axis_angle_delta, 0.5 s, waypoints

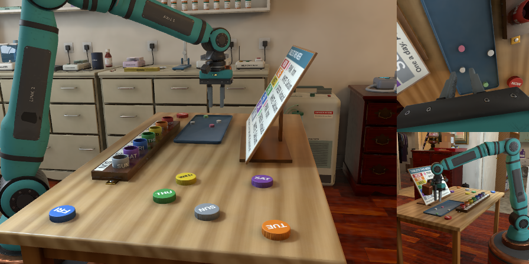R 680 227 838, 0 -1 -100, -94 34 0, 30. Camera 489 -1068 1091, 9 96 -26, 99 -10 -3

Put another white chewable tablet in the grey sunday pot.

position: 1.1 1.3 -5.9; rotation: 0.85 -0.51 0.09 0.4
